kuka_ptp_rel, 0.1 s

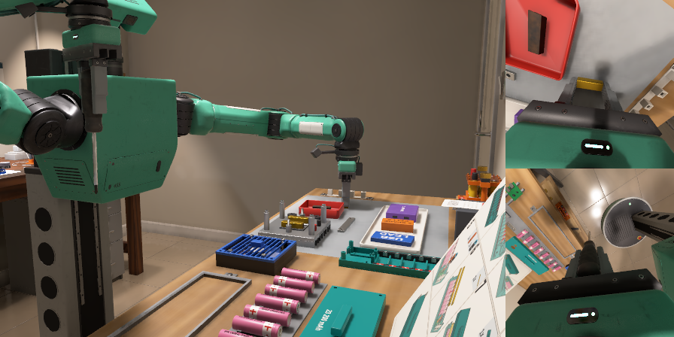R joints 156 71 -116 130 -51 106 -12, 333 -326 304, -1 -1 -100, -95 32 1, 29. L joints 75 63 -77 100 84 -90 -127, 575 391 19, 0 0 -100, -27 96 0, 49. Torso joints 553. Base. Camera 877 -852 309, -43 89 -15, 90 44 -1

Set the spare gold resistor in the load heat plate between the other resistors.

R: GRIP(0.0)
L: PTP_REL {A1 0.50, A2 0.03, A3 0.30, A4 0.14, A5 0.35, A6 -0.70, A7 0.09}
L: GRIP(38.8)
